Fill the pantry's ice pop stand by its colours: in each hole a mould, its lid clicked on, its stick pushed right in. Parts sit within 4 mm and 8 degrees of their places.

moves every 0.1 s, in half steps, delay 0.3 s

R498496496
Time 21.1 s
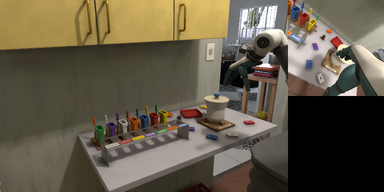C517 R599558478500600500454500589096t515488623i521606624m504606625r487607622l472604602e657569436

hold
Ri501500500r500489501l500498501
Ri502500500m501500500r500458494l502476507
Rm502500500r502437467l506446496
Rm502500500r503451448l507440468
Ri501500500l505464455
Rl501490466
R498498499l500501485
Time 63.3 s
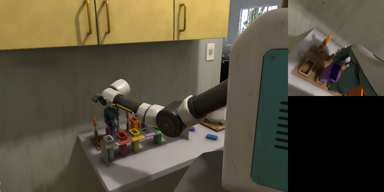C517 R455604488500600500452500588051t515513624i523579626m507579626r490540566l478539560e521565408

R505430497t503537489i498482496m500482494r500500497l501500497
R515412497t503538489i498480496m499480494r500500497l501500497
R545410499r500500497
R578424497r500500497l500500498
R602438497t503538488r500500497l500500498
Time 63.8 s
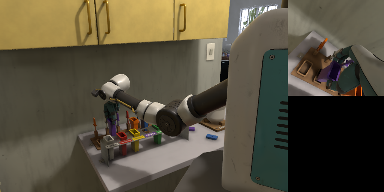C517 R457593488500600500452500588047t515516624i523578625m507578625r490540562l479539556e521564409

R609444495
R611458483r500501497l500501498
R609472469
R599494450
R587510440r499501499l500501499
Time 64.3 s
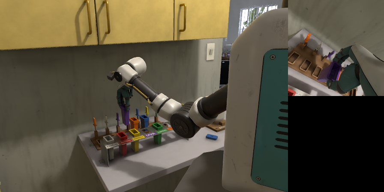C517 R478579488500600501452499588047t515516625i523578625m506578625r490540558l479540553e538570415

R563520443
R540520455
R520514473r500502499l500501499
hold
hold
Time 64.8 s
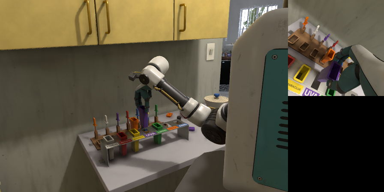C517 R497581476500600501452499588047t515516625i523578625m506578625r490541557l478541552e563577416

hold
hold
R500496497
R500496497500498500500
R498498496497498500500
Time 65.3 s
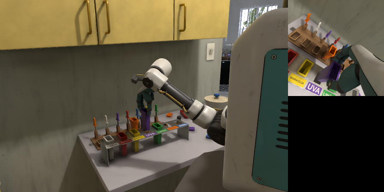C517 R498582475500600500452500588047t515516625i523578625m506578625r490543556l478542551e565578416

R500504497497496500500
R500514497
R501528496
R500550497499500502500
R500570497
R500578497
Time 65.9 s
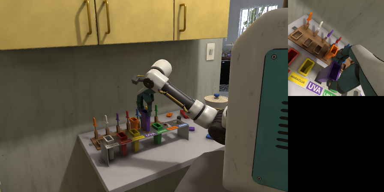C517 R498585475500600499450501587047t515516625i523578625m506578625r490543556l478542551e566578415

R500572497
R500554497
R500534497
R500516497
hold
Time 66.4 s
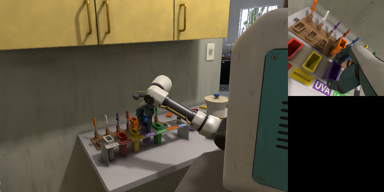C517 R497602475500600498450502587047t515516625i523578625m506578625r490543556l478542551e569583409

R500500497
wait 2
Rt500520496i499490498m500490498
R500498497t500501500i500500501m500499500
R500496497t500498500i500502500m500502500
R500492497t500497500i500504500m500504500
R500482497t500490499i500510499m500510500r500499502l500499501
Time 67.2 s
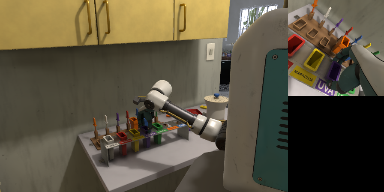C517 R497604475499600498450501587049t515515624i523578626m506578625r490543556l478542551e569584408

R495468496t500486500i500513500m500514500r500497503l501498505
R475458489500498500500t500491500i500507500m500508500r500499505l500499503
R452456483501496498500t500498500m500502500r500499503l501498505
R426462477501492498500r500500502l500500503
R412472471501488498500m500499500r500500502l500500502
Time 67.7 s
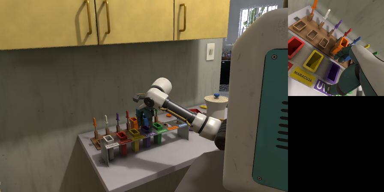C517 R495599474500600498450502586075t515501624i524591626m506592625r490541560l478541554e567583409

R408484470500486500500t500501500r500500502l500500502
R417496472500488500500r500500502
R434502479502492501500r500500502
R453504484502494501500r500500502l501500501
R475500489r500500502
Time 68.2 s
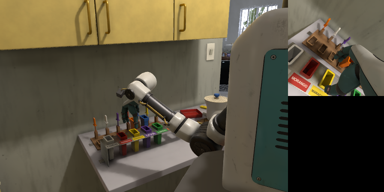C517 R477595469500600498443502582073t515503624i523590626m506591625r490541563l478540558e544583402

Rl501499501
hold
hold
B500498496
R500496497 B500494484
B499487467
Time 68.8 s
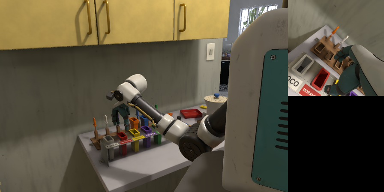C517 R471595467500600499441501581072t515503624i523590626m506591625r490541565l479539560e538582399

B498481450
B497476439
B497474433
B496473432
B497475437
